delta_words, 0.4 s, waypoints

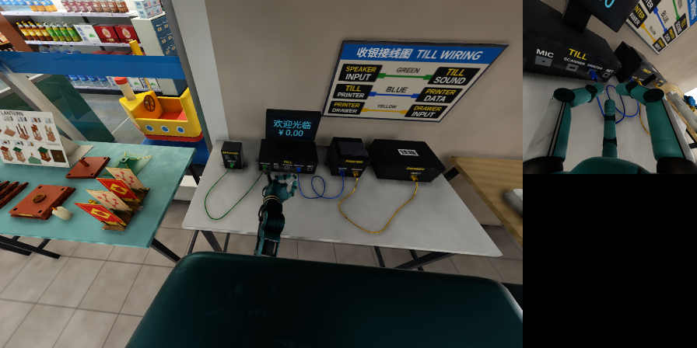R 131 571 454, 65 19 74, 76 -13 -63, 22, tips 0 -20 153, 17 10 152, -17 10 152. Base. Head -85 50. Camera 1488, 0 76 64, 100 0 0

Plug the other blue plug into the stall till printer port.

R left 3 up 42 near 52 tipaway 1 open 1t500500500i500500500m500500500 B500500500 E505500
